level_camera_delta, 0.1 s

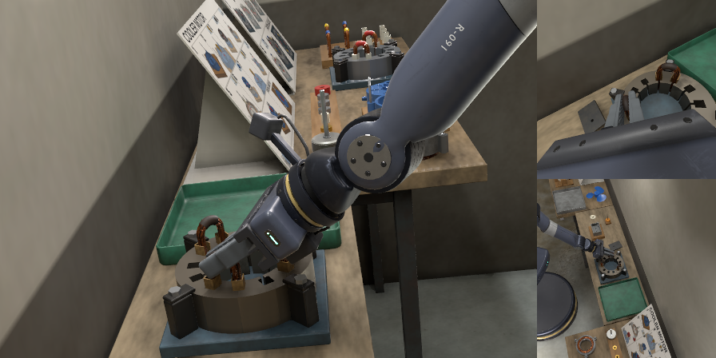R -105 353 661, -80 55 25, 29 0 96, 11. Camera 446, -5 37 93, 99 14 0

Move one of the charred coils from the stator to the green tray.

R500495500500500500489
